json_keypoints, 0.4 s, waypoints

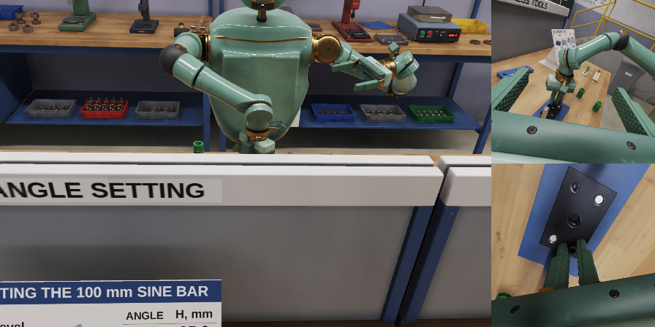R 505 -44 73, 0 0 -100, 80 60 0, 12. L 423 225 350, 32 -94 -7, -93 -33 13, 110. Base. Camera 1631 -187 806, -84 8 -53, 7 100 4
{"right": {"points": [505.6, -44.5, 193.0, 492.5, -53.8, 73.0, 518.0, -34.6, 73.0]}, "left": {"points": [384.4, 338.2, 358.8, 362.5, 203.5, 359.0, 484.0, 246.5, 341.8]}, "base": [0.0, 0.0, 0.000]}

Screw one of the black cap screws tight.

{"right": {"points": [505.6, -44.5, 193.0, 486.5, -58.4, 73.0, 524.0, -30.1, 73.0]}, "left": {"points": [384.5, 337.7, 359.3, 362.9, 203.0, 359.3, 484.4, 246.2, 342.4]}, "base": [-0.1, -0.3, -0.001]}
